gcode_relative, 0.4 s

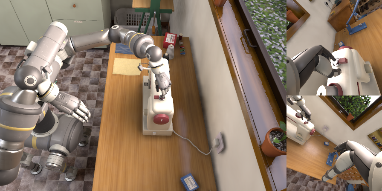R 488 -253 524, 0 0 -100, 100 0 0, 81, tips 13 -10 103, 18 89 104, 3 90 105, -11 90 102, -24 88 86. L 773 53 313, 2 -2 -100, -64 76 -3, 16, tips 13 -19 104, 12 -60 105, 6 -36 62, -8 -34 55, -18 -33 50. Camera 767 -627 1206, -7 59 -81, 98 17 4

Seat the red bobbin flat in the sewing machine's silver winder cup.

T2 G91 G1 X-4.1 Y-10.3 Z17.9 A-0.1 B-0.4 C-5.7 S16.3
